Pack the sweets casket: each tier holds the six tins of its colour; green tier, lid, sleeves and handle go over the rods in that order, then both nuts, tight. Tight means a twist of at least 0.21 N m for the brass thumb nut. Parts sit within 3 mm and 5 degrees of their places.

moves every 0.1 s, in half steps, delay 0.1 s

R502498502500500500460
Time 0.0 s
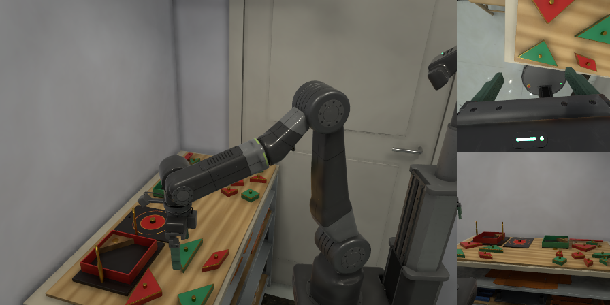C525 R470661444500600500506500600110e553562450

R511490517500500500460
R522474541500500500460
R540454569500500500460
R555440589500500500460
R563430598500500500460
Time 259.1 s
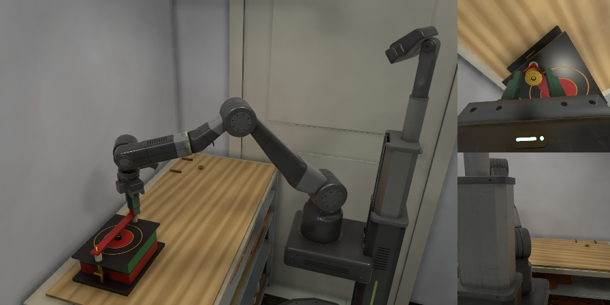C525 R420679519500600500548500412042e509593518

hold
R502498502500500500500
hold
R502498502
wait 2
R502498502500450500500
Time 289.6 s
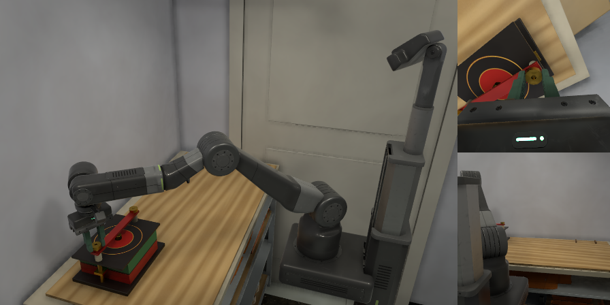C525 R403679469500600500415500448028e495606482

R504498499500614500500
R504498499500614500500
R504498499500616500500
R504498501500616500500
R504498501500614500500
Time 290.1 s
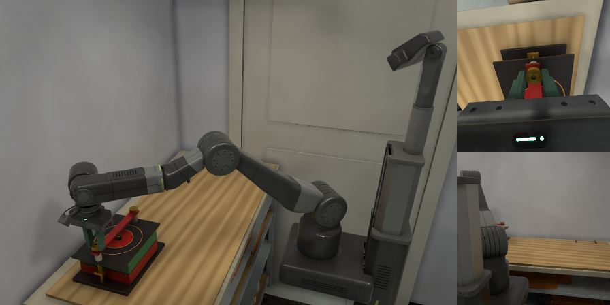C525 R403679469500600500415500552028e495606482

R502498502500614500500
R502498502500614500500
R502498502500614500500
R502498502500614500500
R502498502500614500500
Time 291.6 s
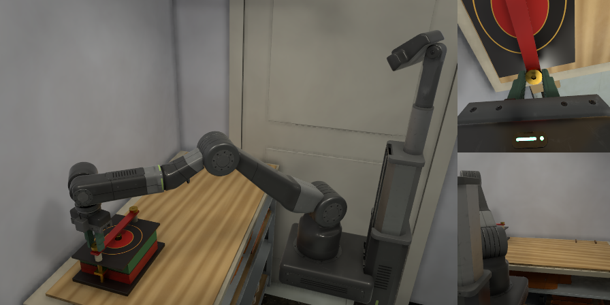C525 R403679469500600500578500437028e494606482

R504498501500518500500
R504498501500430500500
R502498502500392500500
R502500500500384500500
R502498502500384500500
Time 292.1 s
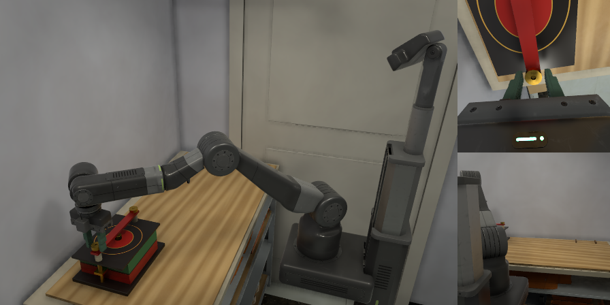C525 R403679469500600500599500483038e494607482

R502496502500384500500
R502496502500384500500
R502498502500384500500
R502498502500384500500
R502498502500384500500
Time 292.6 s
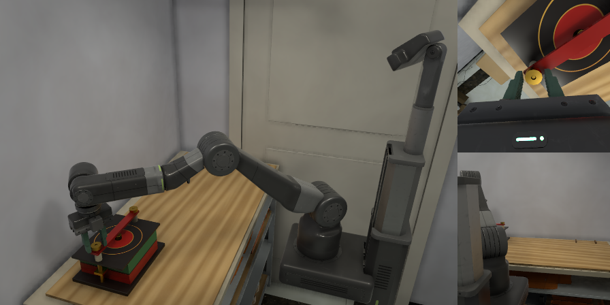C525 R403679469500600500559500581038e495607482

R504498501500386500500
R504498501500386500500
R502498500500384500500
R502498500500384500500
R502498502500384500500
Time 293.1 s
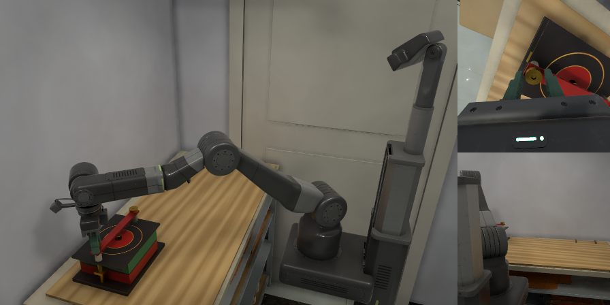C525 R403679469500600500455500589038e495606482

R502498502500384500500
R502498502500384500500
R502498502500386500500
R502496502500386500500
R504498501500384500487
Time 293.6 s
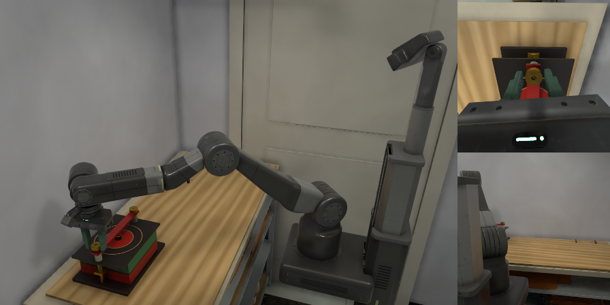C525 R403679469500600500400500500038e494607482

R504498501500384500500
R502498502500400500500
R502498502500482500500
R504498501500570500500
R504498501500610500500
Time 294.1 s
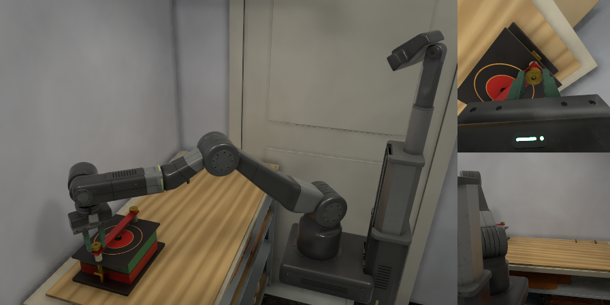C525 R403679469500600500407500463029e494607482

R504498501500616500500
R504498501500616500500
R502498502500616500500
R502498502500616500500
R502498502500616500500
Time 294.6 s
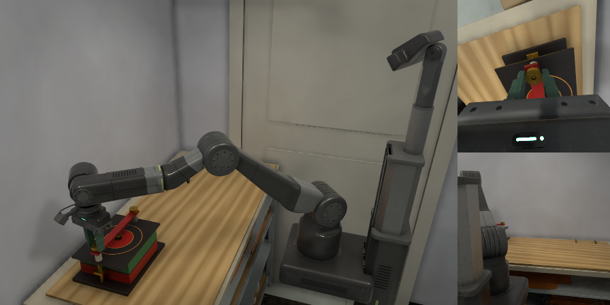C525 R403679469500600500426500567029e494607482

R504498501500614500500
R504498501502614500500
R504498501502616500500
R502498502500616500500
R502498502500616500500
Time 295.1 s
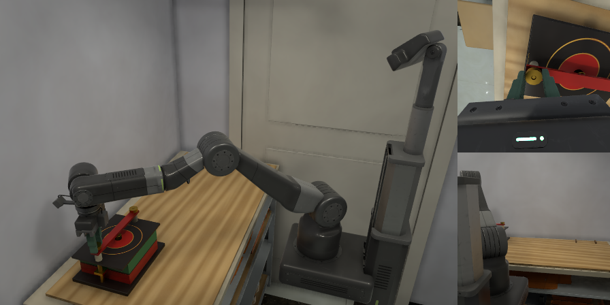C525 R403679469500600500526500597029e494607482

R502498502500616500500
R502498502500616502500
R502498502500616502500
R504498501500616500500
R504498501500616500500
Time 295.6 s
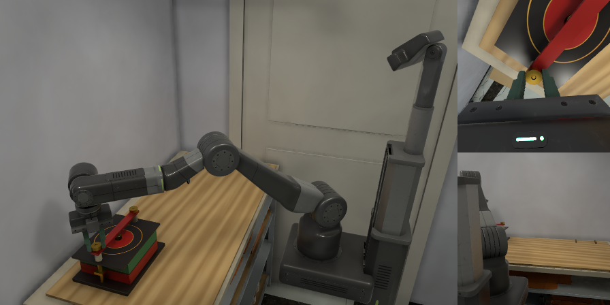C525 R403679469500600500598500520029e494607482

R504498501500616500500
R504498501500616500514
R504498501500616502508
R504498501500606502500
R504498501500566500500
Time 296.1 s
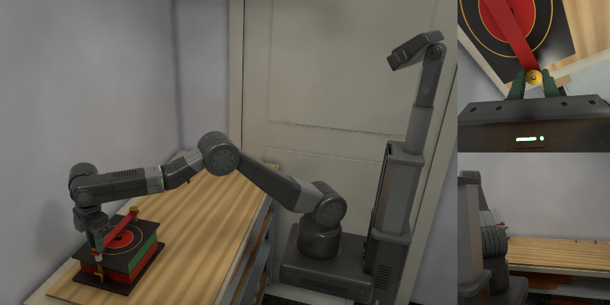C525 R404679469500600500564500423039e495606482

hold
R500498500500504500500
hold
R502498502
hold
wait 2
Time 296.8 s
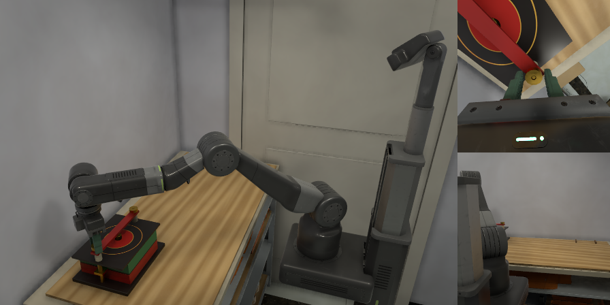C525 R403679469500600500556500417037e494607482

R504498501500450500500
R502498502500402500500
R502498500500386500500
R502498502500384500500
R504498501500384500500
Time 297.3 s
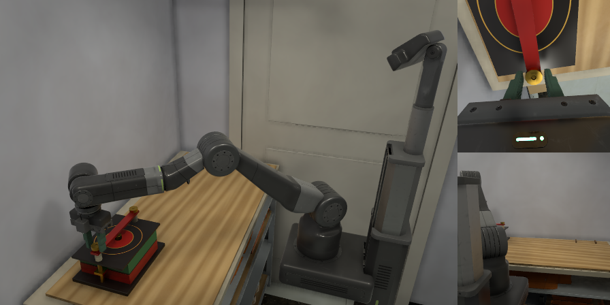C525 R403680469500600501599500483037e494607482

R502498502498384500500
R502498500500384500500
R502498502500384500500
R504496501500384500500
R502496502500386500500
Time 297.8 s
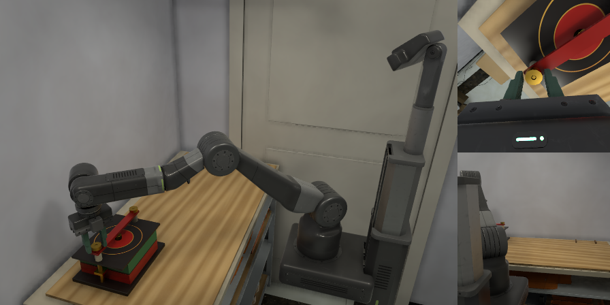C525 R404679469500600500559500581037e495606482

R502498502500386500500
R502498502500384500500
R502498502500384500500
R502498500500384500500
R502498502500384500500
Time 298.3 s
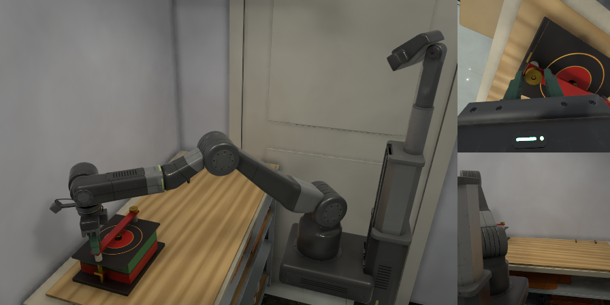C525 R403679469500600500455500589037e494607482

R504498501500384500500
R504498501500386500500
R502498500500386500500
R502498502500384500500
R502498502500384500487
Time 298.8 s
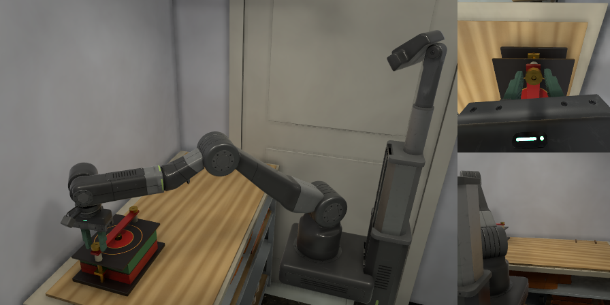C525 R403680469500600500400500500037e494607482

R502496502500384500500
R502498502500400500500
R504498501500482502500
R502498502500570502500
R502498502500610500500
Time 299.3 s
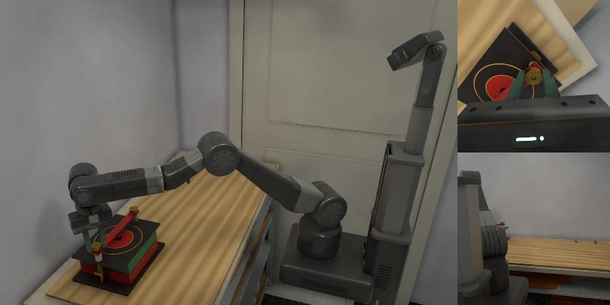C525 R403679469500600500407500463029e494607482

R502498502500616500500
R502498502500616500500
R502498502500616500500
R502498502500616500500
R502498502500616500500
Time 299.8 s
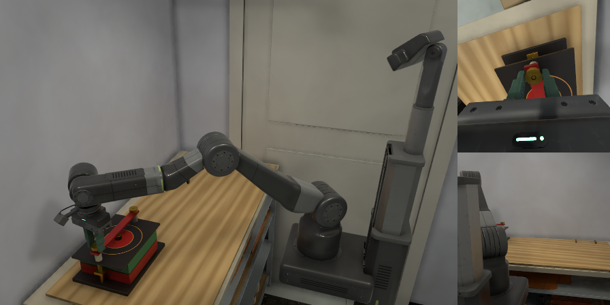C525 R403679469501600500425500566029e494607482

R502498502500616502500
R502498502500616502500
R502498502500616500500
R502498502500616500500
R502498502500616500500
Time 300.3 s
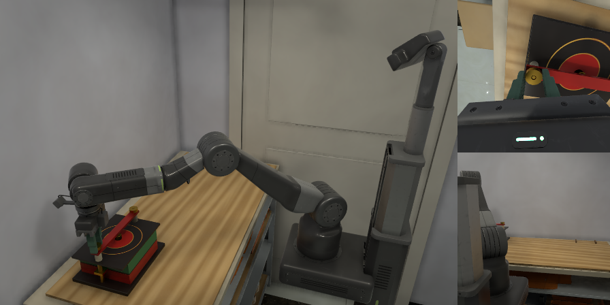C525 R403679469500600500526500597029e494607482

R502498502500616500500
R502498502500614500500
R502498502500614500500
R502498502500616500500
R502498502500616500500
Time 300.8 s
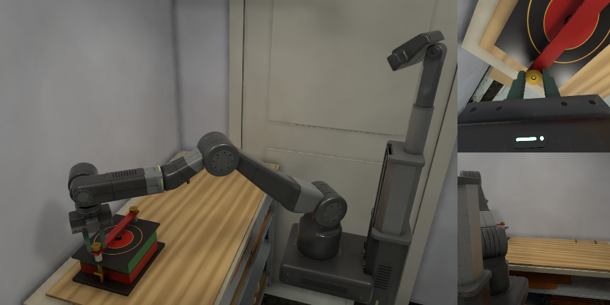C525 R403680469500600500598500521029e494607482

R502500502500616500500
R502500502502616500514
R502500502502616500508
R502498502500600500500
R502498502500518500500
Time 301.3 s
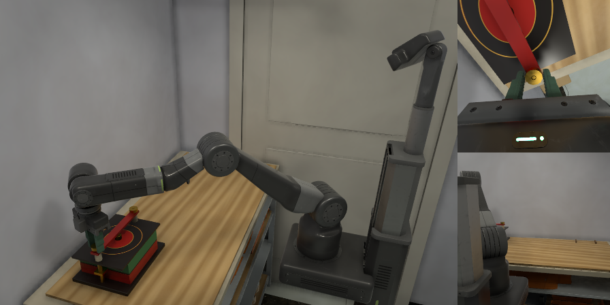C525 R403680469501600500566500425043e494607482

R504498501500430502500
R504498499500392502500
R504496499500384500500
R502498500500384500500
R502498502500384500500
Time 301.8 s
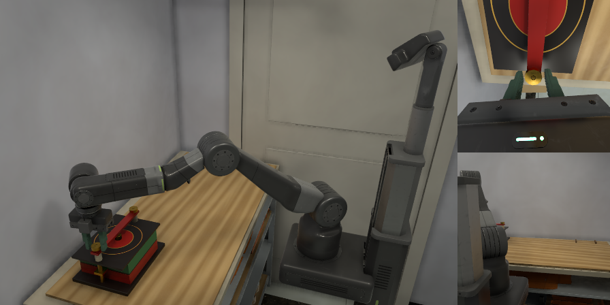C525 R403680469500600500600500505037e495607482

R502496502500384500500
R502496502500384500500
R502498502500384500500
R502498502500384500500
R502498502500386500500
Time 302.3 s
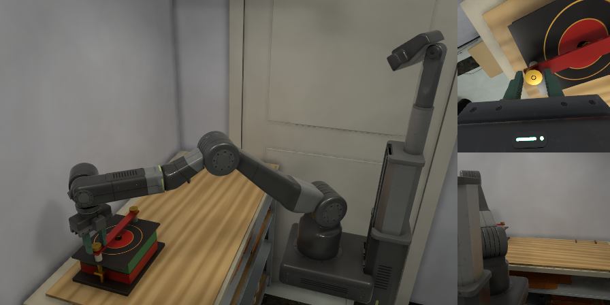C525 R403680469500600500540500592037e495606482

R502498502500386500500
R502498502500384500500
R502498502500384500500
R504498501500384500500
R504498499500384500500
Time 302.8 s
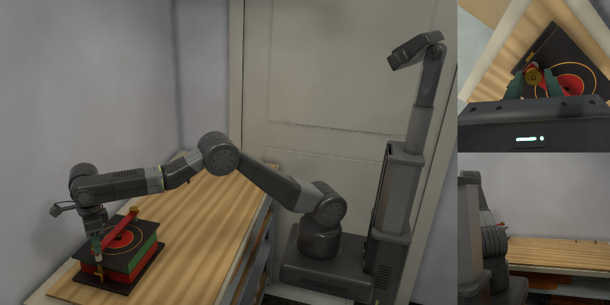C525 R403680469500600500436500577037e494606482

R502498500500384500500
R502498502500386500500
R502498502500386500500
R504498501500384500487
R504498501500384502500
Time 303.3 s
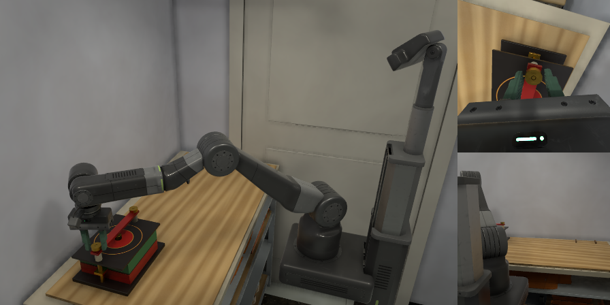C525 R403680469501600500402501478037e494607482

R502498502500392502500
R502496502500434500500
R502496502500478500500
hold
hold
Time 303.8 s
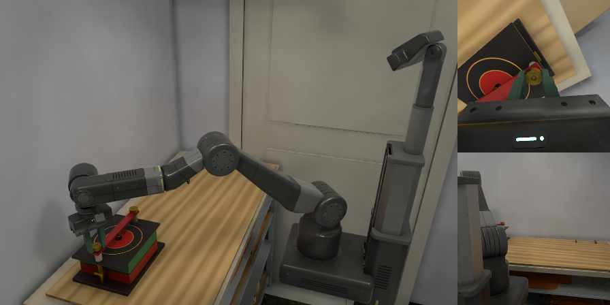C525 R403680469500600500426500433028e494607482

hold
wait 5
R502496502500548500500
R502494502500598500500
R502494502500614500500
R502494502500614500500
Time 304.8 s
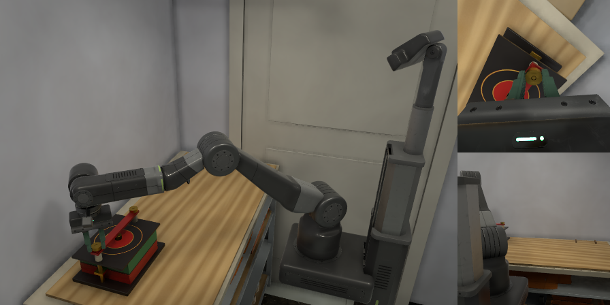C525 R403680469500600500401500484028e494607482

R502494502500616500500
R502494502500616500500
R502494502500616500500
R502494502500616500500
R502494502500616500500
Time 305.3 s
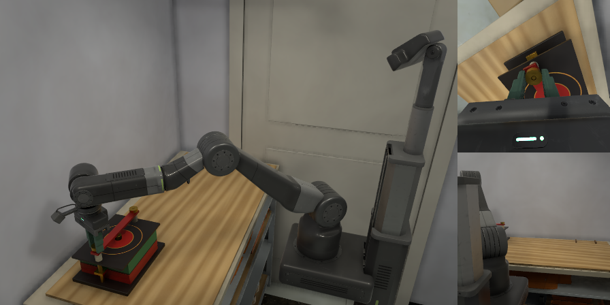C525 R403680469500600500442500581028e494607482

R502496502500616500500
R502496502500616500500
R502496502500616500500
R502496502500616500500
R502496502500616500500
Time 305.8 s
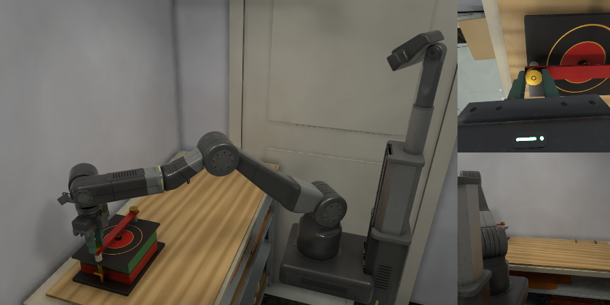C525 R403680469500600500546500589028e494607482

R502496502500616500500
R502496502500614500500
R502496502500614500500
R502496502500616500500
R502496502500616500500
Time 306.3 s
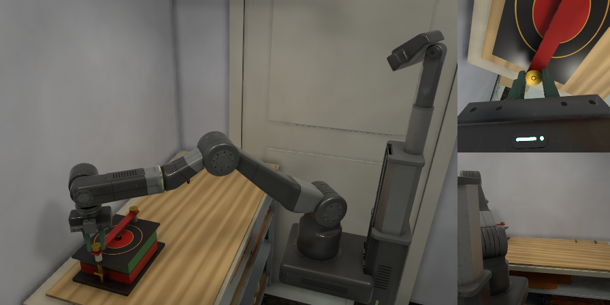C525 R403680469500600500600500499028e494607482

R502496502502616500514
R502496502502616500510
R502496502500600500500
R502496502500518500500
R502498502500430500500
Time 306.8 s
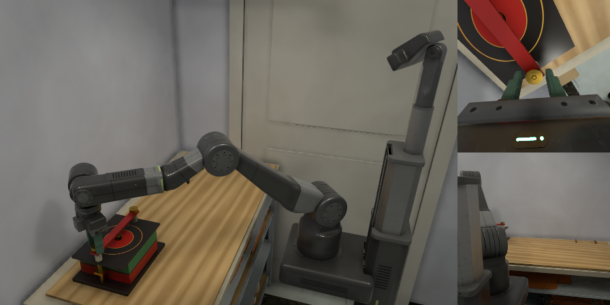C525 R403680470500600500570500428042e494607482

R504500499500392500500
R504498499500384500500
R502498502500384500500
R502498502500384500500
R502498502500384500500
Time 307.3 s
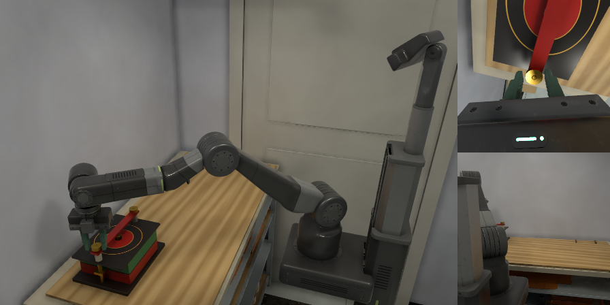C525 R403680469500600500596500527038e494607482

R504498501500384500500
R504498501500384500500
R502498502500384500500
R502496500500386500500
R502498502500386500500
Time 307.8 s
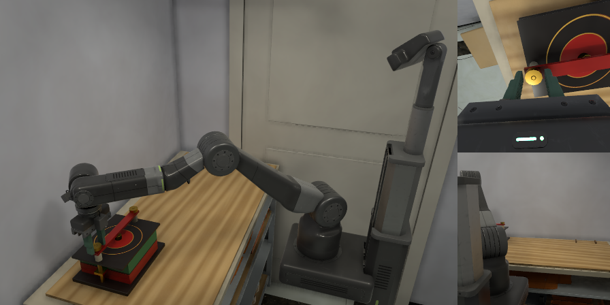C525 R403680469500600500519500598038e494607482

R502498502500384500500
R502498502500384500500
R502496500500384500500
R502496502500384500500
R502498502500386500500
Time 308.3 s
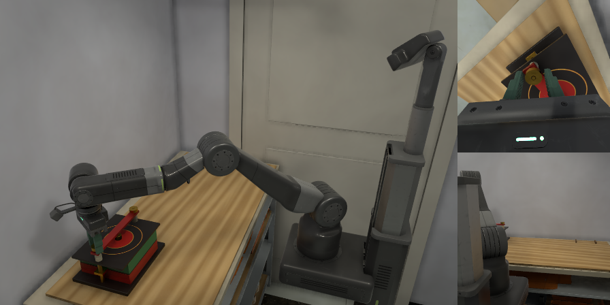C525 R403680469500600500421500561038e494607482

R504498501500386500500
R504498501500384500500
R502498502500384500487
R502498502500384500500
R502498502500400500500
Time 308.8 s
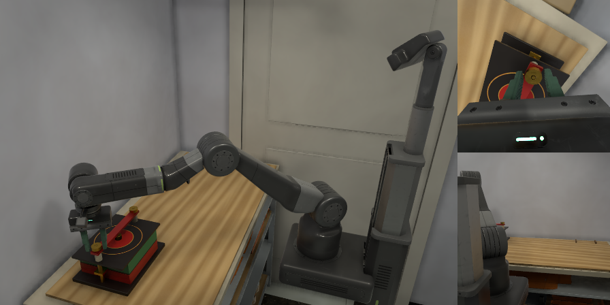C525 R403680469500600500410500457038e494607482

R502498502500482502500
R502498502500570502500
R502498500500610500500
R502498500500616500500
R502498500500616500500
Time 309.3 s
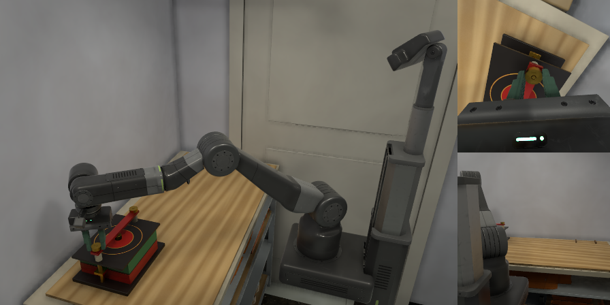C525 R403680470500600500400500506029e494607482

R502498500500616502500
R502498500500616502500
R502498500498616500500
R500498500498616500500
R500498502500616502500
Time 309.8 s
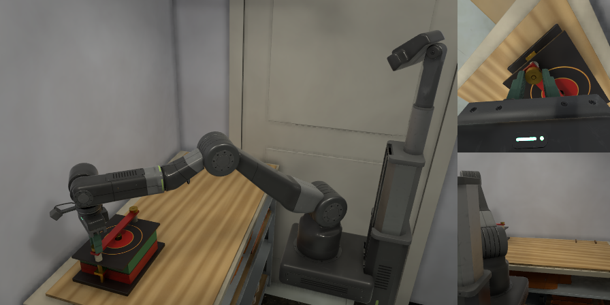C525 R404680469501600500461500592029e494607482

R500498502500616502500
R500498502500616500500
R500498502500614500500
R500498502500614502500
R500498502500616502500
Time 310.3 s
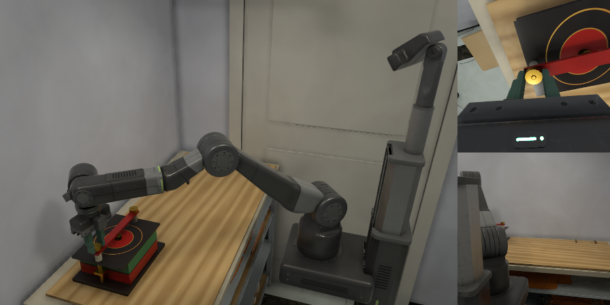C525 R404680469501600500564500577029e494607482

R500498502500616502500
R502498502500616502500
R502498502500616502500
R502498502500616500500
R502498502500616500515
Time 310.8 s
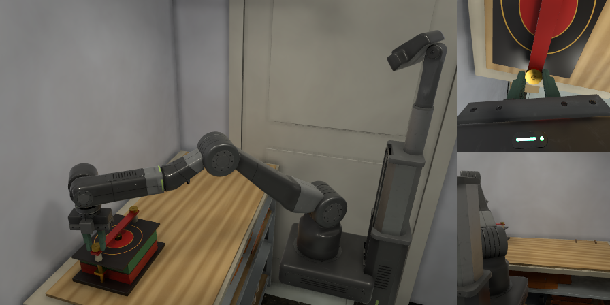C525 R403680469500600500597500477029e494607482

R502498502500616502508
R502498502500608502500
R502498502500566500500
R502498502500522500500
hold
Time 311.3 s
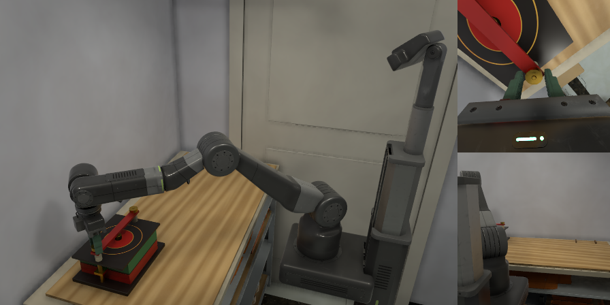C525 R403680469500600500556500417037e494607482

hold
hold
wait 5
R502498500500452500500
R502498500500404500500
R504500501500386500500
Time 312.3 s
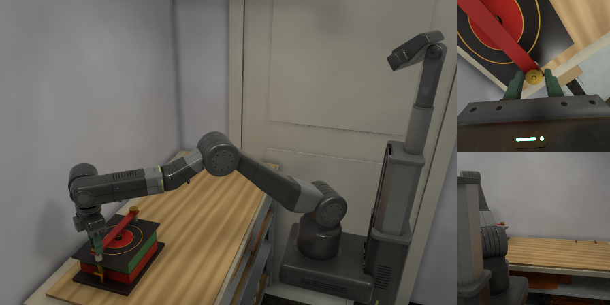C525 R403680469500600500575500434037e494607482

R504498501500384500500
R502498502500384500500
R502498502500384500500
R502498502500384500500
R502496502500386500500
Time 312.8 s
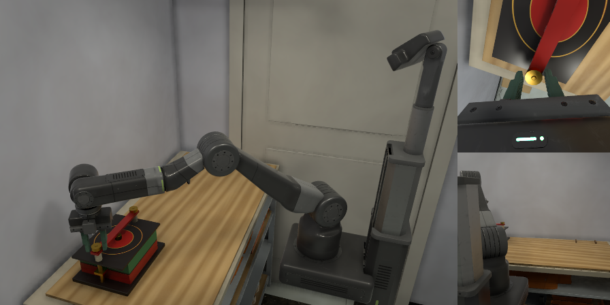C525 R403680469500600501593500538037e494607482

R502496502500386500500
R502498502500384500500
R502498502500384500500
R502498502500384500500
R502498500500384500500
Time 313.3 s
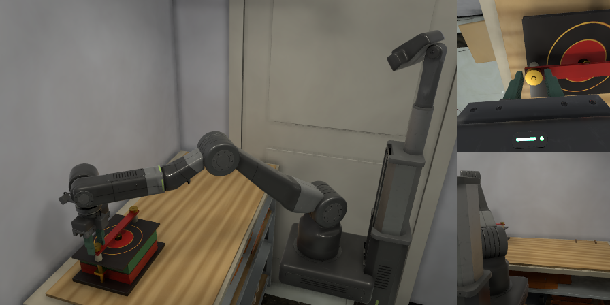C525 R403680469500600500508500600037e494607482

R504498499500384500500
R504498501500386500500
R502496502500386500500
R502498502500384500500
R502498502500384500500
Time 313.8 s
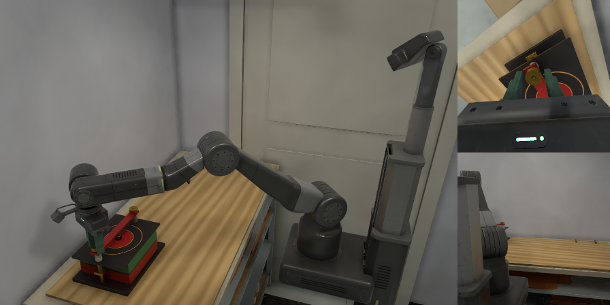C525 R403680469500600500415500553037e494607482

R502498502500384500500
R502498502500384502500
R504498501500384502500
R504498501500386500487
R502498500500386500500
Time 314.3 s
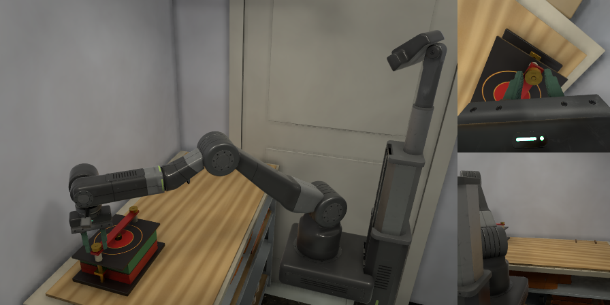C525 R404680469500600500415500447037e494607482

R502498502500400500500
R502498502500480500500
R502498502500566502500
R502498502500604502500
R502498502500612500500
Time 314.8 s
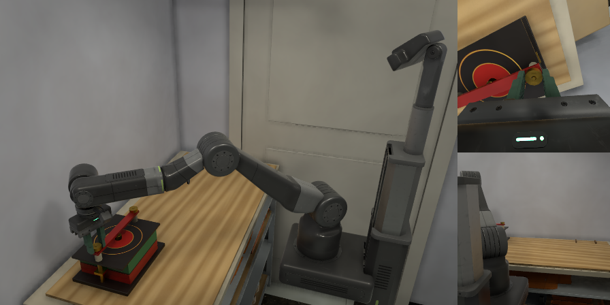C525 R403680469500600500425500434029e494607482

R502498502500612500500
R502498502500612500500
R502498502500612500500
R502498502500612500500
R502498502500612500500
